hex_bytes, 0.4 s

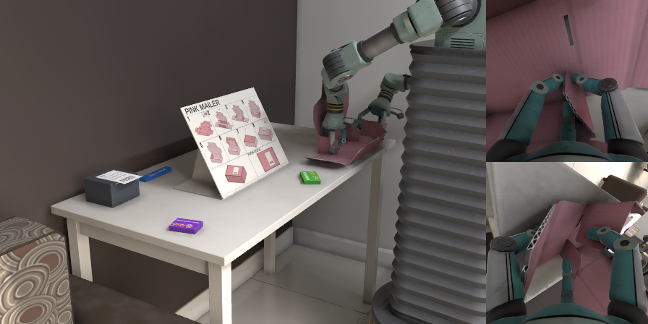R 520 570 2246, -45 73 -51, -48 -68 -55, 70, tips 0 -45 146, 37 21 146, -37 21 147. L 339 597 2048, -1 100 1, -29 0 -96, 1, tips 0 15 145, 5 2 145, -5 2 145. Base. Camera 1373, 0 30 95, 100 0 0

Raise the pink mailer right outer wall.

8179C07B78E28DA7039C68008407F77927BB7FA8707C47ED801802805800800800EEC800800800800800800800800800800800800
